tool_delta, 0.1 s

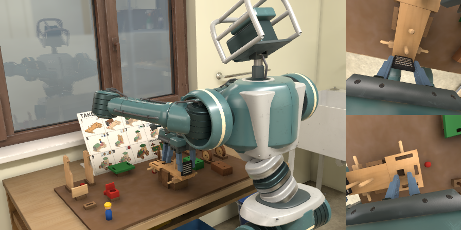R -50 542 1361, -21 97 -15, -58 0 81, 21. L 29 522 1231, 0 100 0, 81 0 58, 49. Base. Camera 640, -1 25 97, 100 4 0

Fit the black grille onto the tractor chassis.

R500500501500500500501 L500500501500500500513 B500500500
